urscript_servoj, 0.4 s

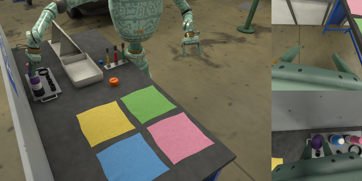R joints 75 72 -89 48 100 -67 64, 436 -741 181, 17 -33 -93, -90 -44 -1, 32. L joints -18 42 -5 128 36 -72 52, 381 328 108, 64 0 -77, 0 -100 0, 110. Torso joints 430. Base. Camera 1547 -421 885, -73 20 -65, 26 96 0
servoj([1.3024, 1.2520, -1.5468, 0.8352, 1.7384, -1.1715, 1.1147]) # right
rq_move(180) # right
servoj([-0.3086, 0.7338, -0.0926, 2.2357, 0.6257, -1.2495, 0.9122]) # left
rq_move(0) # left
set_torso([0.430])
set_base([0.000, 0.000, 0.0000])

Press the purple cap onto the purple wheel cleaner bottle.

servoj([1.2913, 1.2471, -1.5477, 0.8297, 1.7380, -1.1582, 1.1117]) # right
rq_move(203) # right
